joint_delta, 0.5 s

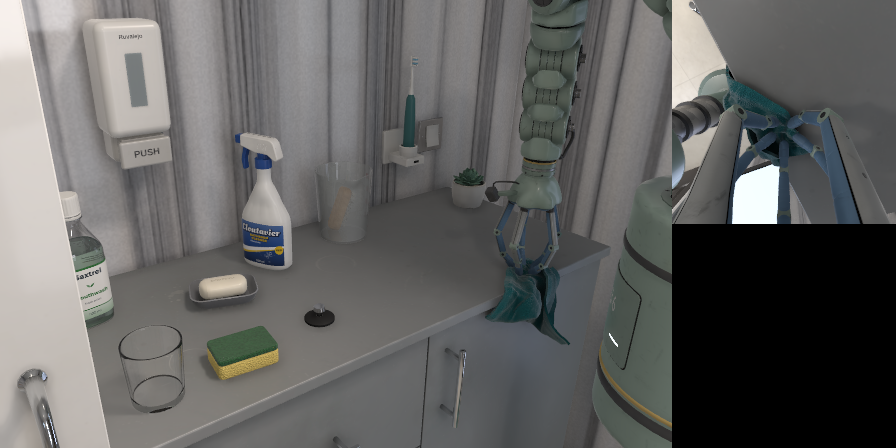R joints 59 16 -10 31 58 5 16, 241 -301 14, 0 0 -100, -46 -89 0, 27, tips 0 -21 191, 17 -5 191, 11 15 191, -11 15 191, -17 -6 191. Torso joints 249. Camera 354 778 535, 23 -89 -39, -97 -25 0

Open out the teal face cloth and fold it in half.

R473500512504506494500499t500500500i499500500m500499500r500499500l500500500
